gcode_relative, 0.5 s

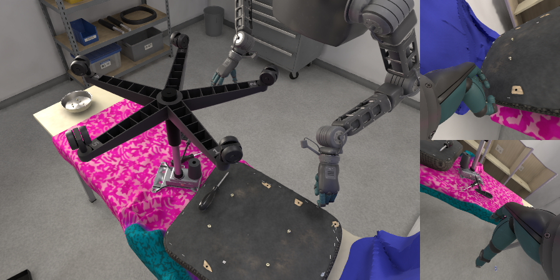R 162 -281 136, 0 0 -100, 100 0 0, 96, tips 15 -12 123, 21 106 124, 4 106 125, -13 107 122. L 294 384 115, 7 5 -100, -65 -75 -8, 11, tips 17 -28 107, 18 -65 108, 6 -43 74, -10 -40 66. Base. Camera 948 650 1023, -42 -56 -71, -80 60 0

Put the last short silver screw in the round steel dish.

T2 G91 G1 X13.1 Y42.4 Z-6.9 A-0.2 B0.0 C18.7 S10.6
